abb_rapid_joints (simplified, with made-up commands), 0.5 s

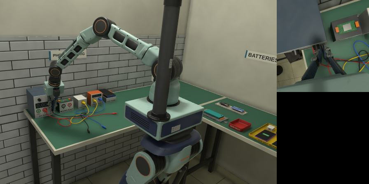R joints -20 63 16 76 -48 31 64, 646 288 62, 35 -1 -94, 0 -100 1, 10. Torso joints 400. Base. Camera -621 713 657, 71 -61 -34, -63 -77 8
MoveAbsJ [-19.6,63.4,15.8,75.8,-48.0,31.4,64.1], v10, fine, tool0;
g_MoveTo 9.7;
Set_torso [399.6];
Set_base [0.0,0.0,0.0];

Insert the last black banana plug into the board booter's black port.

MoveAbsJ [-19.2,62.8,16.1,77.0,-47.9,31.2,63.7], v20, fine, tool0;
g_MoveTo 20.9;
Set_base [-0.2,0.0,0.0];
